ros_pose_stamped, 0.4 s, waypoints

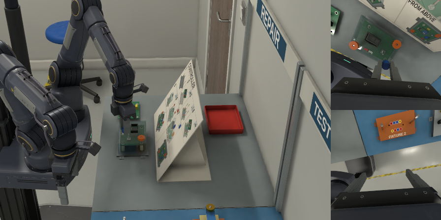R 251 -497 1065, 0 0 -100, 0 -100 0, 110. L 342 -69 963, 0 0 -100, 54 -84 0, 21. Base. Camera 596 -1494 2002, -6 83 -55, 100 7 0
right_pose: {position: {x: 0.2510, y: -0.4972, z: 1.0654}, orientation: {x: -1.000, y: 0.000, z: 0.000, w: 0.000}}
right_gripper: {position: 0.1100}
left_pose: {position: {x: 0.3421, y: -0.0686, z: 0.9629}, orientation: {x: 0.960, y: 0.281, z: -0.002, w: 0.000}}
left_gripper: {position: 0.0205}
base: {forward: 0.0000, left: 0.0000, turn_left: 0.000}

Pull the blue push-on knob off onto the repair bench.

right_pose: {position: {x: 0.2509, y: -0.4976, z: 1.0653}, orientation: {x: -1.000, y: 0.000, z: -0.001, w: 0.000}}
left_pose: {position: {x: 0.3120, y: -0.1331, z: 0.9391}, orientation: {x: 0.960, y: 0.280, z: -0.003, w: 0.001}}
left_gripper: {position: 0.0100}
base: {forward: 0.0003, left: -0.0002, turn_left: 0.000}
